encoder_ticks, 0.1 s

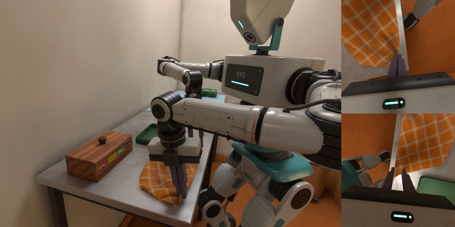R joints 93 26 -95 123 -87 74 41, 298 -10 54, -7 19 -98, 82 -54 -16, 26. L joints 84 40 -89 94 -86 95 -71, 438 198 25, -20 1 -98, -80 58 17, 2. Torso joints 292. Base. Camera 611 590 396, -30 -90 -31, -95 30 4
3108,2339,970,3452,1062,2895,2516,26,3005,2505,1040,3121,1075,3133,1243,2,292,0,0,2048

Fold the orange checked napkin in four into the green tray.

3125,2349,992,3421,1085,2915,2411,29,3005,2504,1040,3120,1075,3133,1243,4,292,0,0,2048
